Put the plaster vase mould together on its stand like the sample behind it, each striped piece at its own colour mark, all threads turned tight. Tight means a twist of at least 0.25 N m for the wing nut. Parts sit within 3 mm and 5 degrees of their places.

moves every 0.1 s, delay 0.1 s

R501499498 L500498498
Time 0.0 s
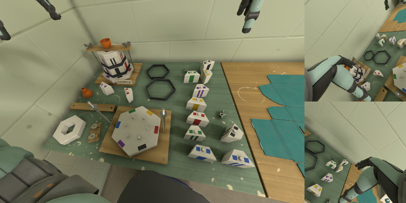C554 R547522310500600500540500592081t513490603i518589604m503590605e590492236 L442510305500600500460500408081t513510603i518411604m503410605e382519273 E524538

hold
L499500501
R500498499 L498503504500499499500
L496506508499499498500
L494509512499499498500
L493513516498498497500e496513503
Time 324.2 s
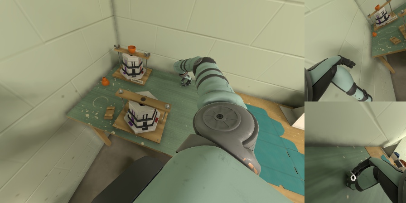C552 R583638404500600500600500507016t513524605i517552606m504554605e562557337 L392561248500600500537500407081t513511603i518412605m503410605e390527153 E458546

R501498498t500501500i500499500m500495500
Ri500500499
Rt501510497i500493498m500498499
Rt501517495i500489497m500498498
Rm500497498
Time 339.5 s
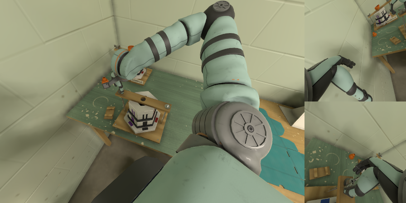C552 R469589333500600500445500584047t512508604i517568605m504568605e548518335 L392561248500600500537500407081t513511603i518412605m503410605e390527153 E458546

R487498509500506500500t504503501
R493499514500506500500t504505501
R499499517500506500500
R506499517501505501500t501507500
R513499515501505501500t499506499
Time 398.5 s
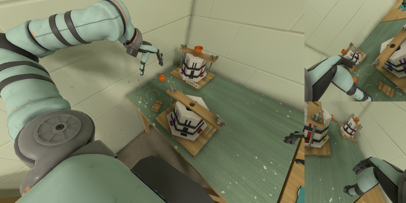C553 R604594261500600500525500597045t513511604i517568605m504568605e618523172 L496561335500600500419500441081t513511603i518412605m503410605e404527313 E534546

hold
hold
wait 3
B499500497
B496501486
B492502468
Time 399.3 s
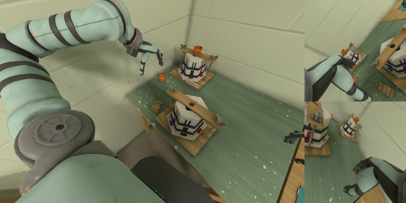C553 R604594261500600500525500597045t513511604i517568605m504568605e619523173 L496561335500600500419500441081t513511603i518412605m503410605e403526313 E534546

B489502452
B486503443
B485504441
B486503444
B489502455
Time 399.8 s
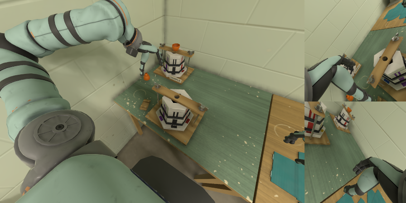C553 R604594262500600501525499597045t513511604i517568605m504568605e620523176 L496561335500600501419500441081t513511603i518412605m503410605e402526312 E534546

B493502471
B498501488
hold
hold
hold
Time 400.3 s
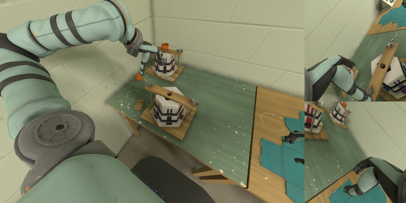C553 R604594262500600500525500597045t513511604i517568605m504568605e619523172 L496561336500600500419500441081t513511603i518412605m503410605e404527313 E534546

hold
hold
hold
hold
hold
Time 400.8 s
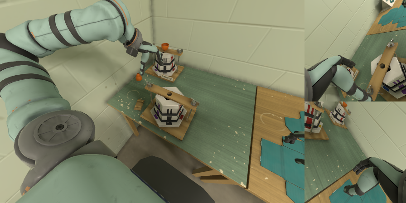C553 R604594262500600501525499597045t513511604i517568605m504568605e619523172 L496561335500600500419500441081t513511603i518412605m503410605e404527314 E534546

hold
hold
hold
L499498500t500498501i500501500m500501500
L498497509500498500500t500488502i500506501m500506500
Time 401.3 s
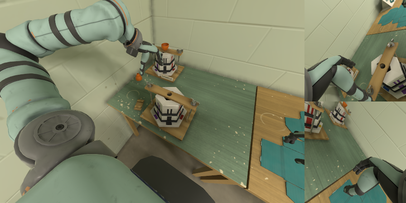C553 R604594262500600500525500597045t513511604i517568605m504568605e619523172 L496561335500600500419500441081t513511603i518412605m503410605e404527313 E534546

L497497519500495500500t500483502i500511501m500512500
L496508533500492500500m500512500
L496520544500489500500t500490500i500505499m500512500
L496526549501487500500t500491500i500506499m500512500
L495529550501486500500t500490499i500508499m500512500
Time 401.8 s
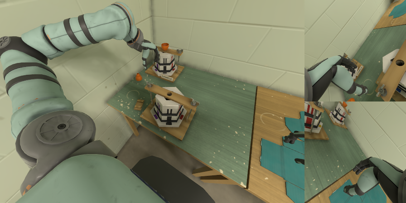C553 R604594262500600500525500597045t513511604i517568605m504568605e619523172 L495567352500600499428500430055t513493605i517425606m503426605e406530316 E534546

L493531550501484500500t500491500i500509500m500511500
L491530550501483500500t500497500i500510500m500505500
L488530548501483500500t500497500i500505500m500504500
L483531546501483500500t500501500i500501500m500501500
L478531545502483500500t500495499i500503499m500503499
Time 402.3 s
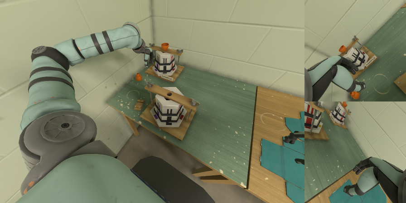C553 R604594261500600500525500597045t513511604i517568605m504568605e618523172 L490584380500600499452499412033t513484605i517437606m503438606e413540323 E534546

L474531543502483500500t500498500i500502500m500501500
L470530540501483500500t500497500i500503500m500502500
L467530538501484500500t500501500i500501500m500499500
L466530538501486500500t500501500
L467529536501487500500m500499500
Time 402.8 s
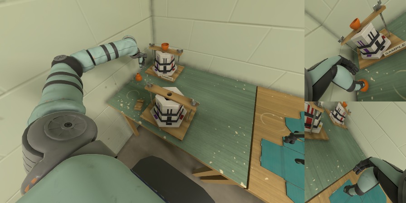C553 R604594261500600500525500597045t513511604i517568605m504568605e619523172 L475602404500600499481499402029t513481604i517440605m503440605e418550327 E534546

L472527530501489501500
L477524524502492501500
L484519517502495500500
L491515509
L496507503
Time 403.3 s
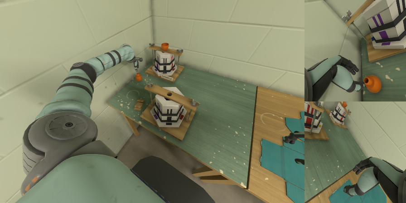C553 R604594261500600500525500597045t513511604i517568605m504568605e618523172 L463616418500600499497499400030t513482605i517440605m503439605e426559329 E534546

L499501500
hold
hold
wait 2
L501497499
hold
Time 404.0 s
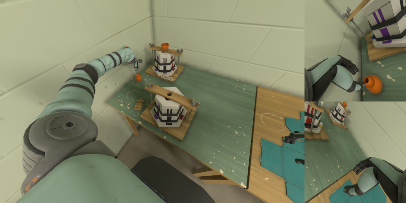C553 R604594261500600500525500597045t513511604i517568605m504568605e619523172 L462618418500600500497500400030t513482605i517440605m503439605e427561330 E534546

hold
hold
L500506498
L500513498
L500514498500499500500
L499511498
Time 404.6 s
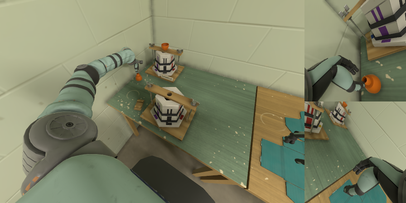C553 R604594261500600500525500597045t513511604i517568605m504568605e619523172 L463621418500600500497500400030t513482605i517440605m503439605e428562330 E534546

L499506498
hold
hold
hold
L500503498
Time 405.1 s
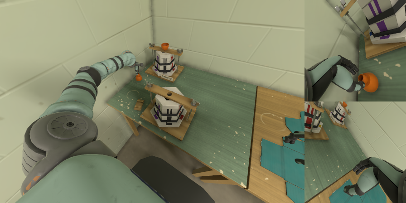C553 R604594261500600500525500597045t513511604i517568605m504568605e619523172 L462625418500600500498500400030t513482605i517440605m503439605e429564330 E534546

L500509498
L500510499
L499508499500500501500
L500504498
hold
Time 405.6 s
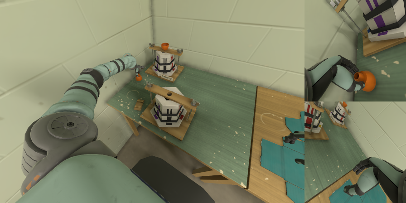C553 R604594261500600500525500597045t513511604i517568605m504568605e619523172 L462629418500600500497500400030t513482605i517440605m503439605e431566329 E534546

hold
hold
L499498499t500495500i500505500m500505500
hold
Lt500495500i500505500m500505500
Lt500495500i500505500m500505500
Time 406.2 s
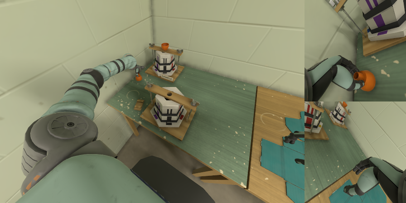C553 R604594261500600500525500597045t513511604i517568605m504568605e619523172 L462630418500600500497500400022t513478605i517444605m503443605e431567329 E534546

Lt500496500i500505500m500505500
Lt500501500i501500500m500505500
Li500499500m500505500
Lt500495499i500504499m500500499
Lt501489497i500507498m500500499
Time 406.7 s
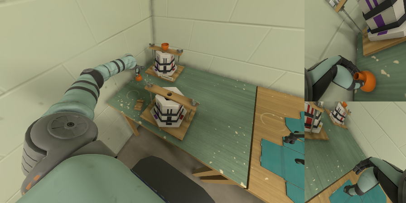C553 R604594261500600500525500597045t513511604i517568605m504568605e619523172 L462630418499600500497500400018t513478605i518446606m503449606e431567330 E534546

hold
Lt501490498m500502499
Li499507498m500503499
hold
L500496498500501499500
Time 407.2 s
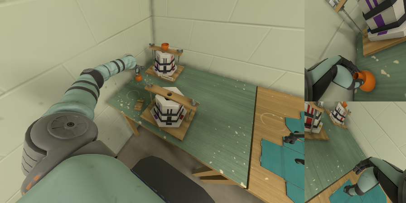C553 R604594261500600500525500597045t513511604i517568605m504568605e619523172 L462630418500600500497500400015t513475605i518447605m503448605e431567329 E534546

L505486494499501498500t501490497e495490500
L511475488499500495500
L520465478498501489500t501489497i500508498
L528460469497503484500t501488497m500504499
L532460465495504480500i499509497
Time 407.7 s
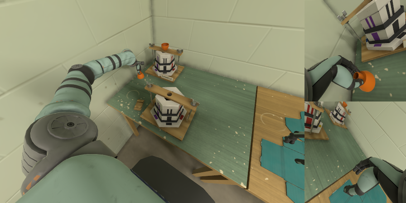C553 R604594261500600500525500597045t513511604i517568605m504568605e618523172 L469618411512599498495498400015t513475604i518447606m503448605e424560328 E534546

L534460465493504477500t501488496
L535461465492504475500m501504498
L535462465490504474500
L535462465488505473500
L535462465487505472500
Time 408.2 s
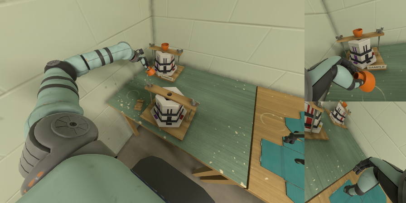C553 R604594261500600500525500597045t513511604i517568605m504568605e619523172 L487599393548586484487489401015t512475604i517448605m504448605e412552323 E534546

L535462465486505472500
L535462465485505472500
L536463465483505472500
L537463465482505473500
L537463465482505475500e508514504
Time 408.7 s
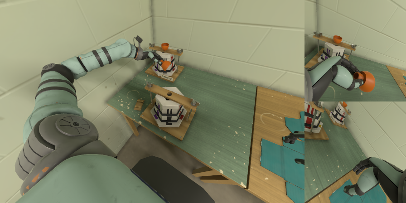C553 R604594262500600500525500597045t513511604i517568605m504568605e619523172 L510576372582539458467472410015t512475604i517448605m504448605e409554321 E534546

L537464465481505477500
L537464464480504478500
L537464464481504480500
L537464464482504482500
L537464464482504484500
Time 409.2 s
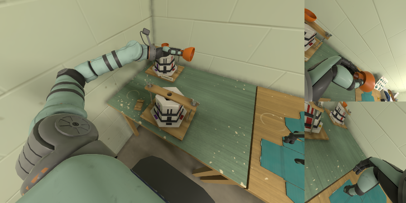C553 R604594262500600500525500597045t513511604i517568605m504568605e619523172 L531555352583487446446459426015t512475604i517448605m504448605e415561324 E534546

L533467468485503487500
L527472473488502490500
L520479478492502494500
L514484484495501496500
L507491492497500498500
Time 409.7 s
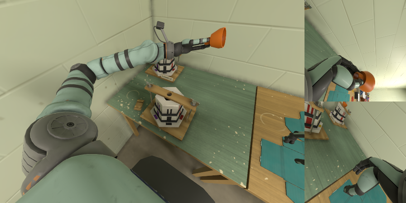C553 R604594262500600500525500597045t513511604i517568605m504568605e618523172 L546540337576460449435455439015t512475604i517448605m504448605e425560329 E534546

hold
L499498499
hold
R499496499t500497500i500502500m500503500 Lt502487497m500503499
R500486499502500502500t500492500i500508500m500508500
R500473500503499504500t500487500i500513500m500513500
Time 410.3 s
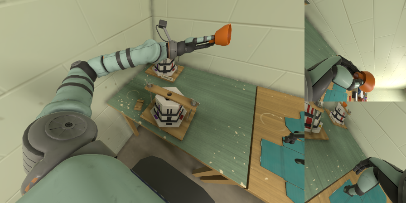C553 R604594261500600500525500597046t513510605i517569605m504569605e618523172 L547539336575458449434454440015t512475604i517448605m504448605e427558330 E534546

R500458500505499507500t500484500i500515500m500515500
R499447500507498510500m500511500
R496442505509498513500i500505500
R492443512511498514500
R486449522512497515500 L499499500
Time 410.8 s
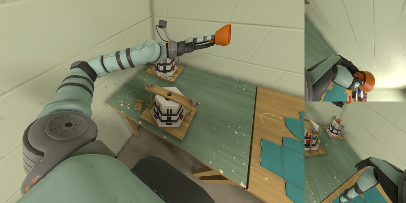C553 R603570263484598512524492597081t513493604i517586605m504586606e614522162 L547539336575458449434454440015t513475605i517448605m503448605e427558330 E534546

R479457531512497516500
R474467539512497517500
R471474543513497517500e507488535
R469479545514498516500e507491539
R468481545514498516500e507495542
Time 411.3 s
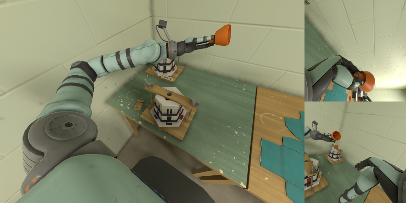C553 R591548282455584531523477595081t513492604i517586605m504586605e616517173 L547539336575458449434454440015t513475605i517448605m503448605e427558330 E534546

R468482545514497516500e505497546
R468482546513497515500
R468483546512498514500
R469483544511498513500
R472485539509499511500
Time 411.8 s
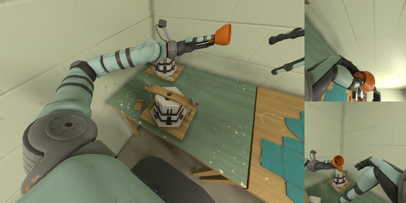C553 R573537308433559546527462588081t513492604i517586605m504587605e618514197 L547538336575458449434454440015t513475605i517448605m503448605e427557330 E534546

R477488532507499508500
R482491523506499505500
R488494515504500504500
R494496507
R497497502501500501500
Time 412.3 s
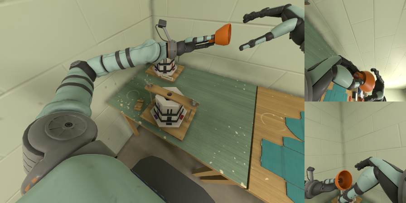C553 R563530324425543550530455584081t513492604i517586605m504587605e614512215 L547538336575458449434454440015t513475605i517448605m503448605e427557330 E534546

hold
hold
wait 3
R499499497
hold
R499498498
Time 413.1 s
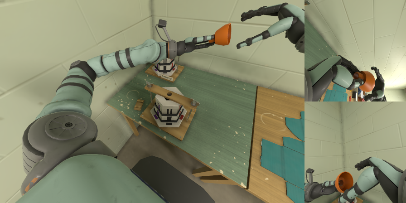C553 R562530325425542551531455584081t513492604i517586605m504587605e613512216 L547538336575458449434454440015t513475605i517448605m503448605e427557330 E534546

hold
hold
R492503503501500501500t500505501i500499500m500498500
R485508507501501501500t500507501i500497500m500496500
R484509508501501501500t500506500i500498500m500495500
R486506507501501501500t500504500m500495500
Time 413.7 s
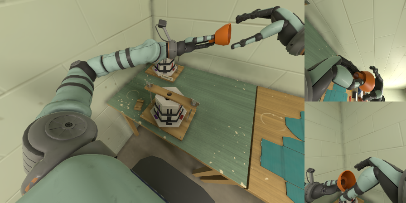C553 R559532327425541551532454583075t513496605i517582606m504585605e611510220 L547538336575458449434454440015t513475605i517448605m503448605e427557330 E534546

R493502503t500503500m500495500
R498499499t500504500i501503498m500495500
Rt500504500i501508498m500495500
R500499498t500504500m500495500
Rt500504500m500495500
